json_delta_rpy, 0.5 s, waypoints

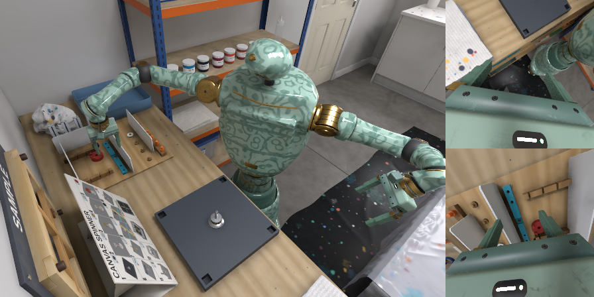R 392 -571 140, 0 0 -100, 84 -55 0, 76. L 361 411 274, 15 -54 -83, -96 -27 1, 110. Base. Camera 977 171 934, -68 -26 -68, -39 92 4

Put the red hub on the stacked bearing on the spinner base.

{"right": {"position": {"x": -13.7, "y": -100.1, "z": -45.8}, "rotation": {"roll": -0.2, "pitch": 0.0, "yaw": 7.8}}, "left": {"position": {"x": -0.1, "y": 0.0, "z": 0.0}, "rotation": {"roll": 0.1, "pitch": 0.0, "yaw": 0.0}}}
